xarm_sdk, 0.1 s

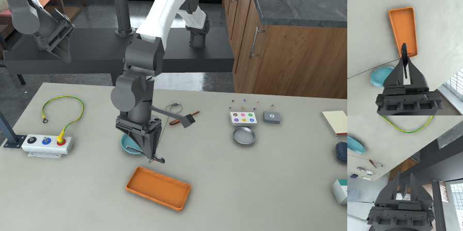R 309 -132 184, -23 51 -83, -88 -48 -5, 30. L 606 135 88, 35 -13 -93, 81 -46 37, 13. Camera 1019 180 649, -70 2 -72, 2 100 0
right.set_servo_cartesian([309.3, -131.6, 184.3, -176.2, 33.7, -59.3])
right.set_gripper_position(342)
left.set_servo_cartesian([606.5, 135.0, 88.5, 158.5, -3.2, 61.8])
left.set_gripper_position(146)

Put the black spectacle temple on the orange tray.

right.set_servo_cartesian([309.3, -131.6, 184.3, -176.2, 33.7, -59.2])
left.set_servo_cartesian([629.8, 154.0, 74.2, 159.0, -1.1, 63.9])
left.set_gripper_position(33)
